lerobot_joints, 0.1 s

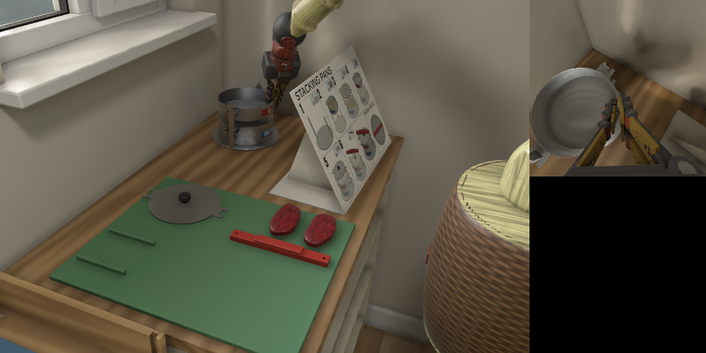R joints 15 19 51 63 133 -25 72, 746 -277 116, 37 -42 -83, -73 -68 1, 4. Torso joints 224. Base. Camera 119 877 626, 42 -75 -51, -87 -50 2
{"j1.pos": 14.9, "j2.pos": 19.3, "j3.pos": 51.2, "j4.pos": 62.6, "j5.pos": 132.7, "j6.pos": -24.6, "j7.pos": 71.8, "grip.pos": 3, "t1.pos": 224.2, "forward.pos": 0.0, "left.pos": 0.0, "turn_left.pos": 0.0}

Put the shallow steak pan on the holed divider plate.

{"j1.pos": 14.9, "j2.pos": 20.0, "j3.pos": 52.4, "j4.pos": 61.7, "j5.pos": 131.2, "j6.pos": -23.6, "j7.pos": 73.6, "grip.pos": 0, "t1.pos": 224.3, "forward.pos": 0.0, "left.pos": 0.0, "turn_left.pos": 0.0}
